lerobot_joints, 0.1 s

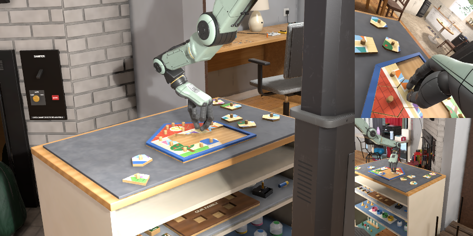R joints -2 39 32 -18 -103 151, 579 -63 43, 0 1 -100, -85 -53 0, 5, tips 19 44 149, 31 67 151, 8 68 150, -13 49 76. Torso joints 838. Base. Camera -801 851 615, 82 -48 -31, -52 -85 -5
{"j1.pos": -1.7, "j2.pos": 38.9, "j3.pos": 31.7, "j4.pos": -17.9, "j5.pos": -103.1, "j6.pos": 150.6, "grip.pos": 4, "thumb_x.pos": 19.0, "thumb_y.pos": 43.8, "thumb_z.pos": 149.1, "index_x.pos": 31.1, "index_y.pos": 67.2, "index_z.pos": 150.8, "middle_x.pos": 8.3, "middle_y.pos": 67.8, "middle_z.pos": 150.4, "ring_x.pos": -13.4, "ring_y.pos": 49.4, "ring_z.pos": 75.7, "t1.pos": 838.4, "forward.pos": 0.0, "left.pos": 0.0, "turn_left.pos": 0.0}

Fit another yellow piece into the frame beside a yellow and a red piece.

{"j1.pos": -1.7, "j2.pos": 38.9, "j3.pos": 31.8, "j4.pos": -17.9, "j5.pos": -103.1, "j6.pos": 150.6, "grip.pos": 7, "thumb_x.pos": 19.0, "thumb_y.pos": 41.8, "thumb_z.pos": 149.1, "index_x.pos": 31.1, "index_y.pos": 69.7, "index_z.pos": 150.8, "middle_x.pos": 8.3, "middle_y.pos": 70.7, "middle_z.pos": 150.4, "ring_x.pos": -13.4, "ring_y.pos": 49.4, "ring_z.pos": 75.6, "t1.pos": 838.4, "forward.pos": -0.2, "left.pos": 0.0, "turn_left.pos": 0.0}
